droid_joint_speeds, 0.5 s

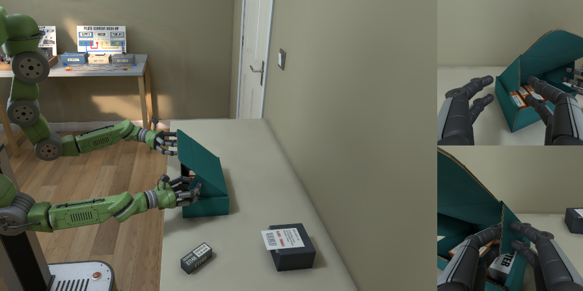R joints -2 -14 21 89 73 -30 39, 631 -82 926, 90 42 -9, 41 -90 -12, 0, tips 19 -9 147, 18 7 146, -18 7 146, -18 -9 147. L joints 21 -21 24 93 92 -56 35, 577 198 932, 90 -42 -9, -41 -90 12, 58, tips 18 38 147, 18 -37 147, -18 -38 147, -18 36 147. Torso joints 695. Base. Camera 599 -956 1604, 10 86 -50, 99 -11 2

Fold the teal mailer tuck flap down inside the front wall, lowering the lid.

[0.00, 0.00, 0.00, 0.00, 0.00, 0.00, 0.00, 1.00, 0.000, 0.000, 0.000, 0.000, 0.000, 0.000, 0.000, 0.000, 0.000, 0.000, 0.000, 0.000, 0.24, 0.43, 0.29, -0.39, -0.23, -0.73, 1.10, 0.03, 0.000, 0.052, 0.001, 0.000, -0.056, 0.000, 0.000, -0.056, 0.000, 0.000, 0.057, 0.000, 0.000, 0.000, 0.000, 0.000]
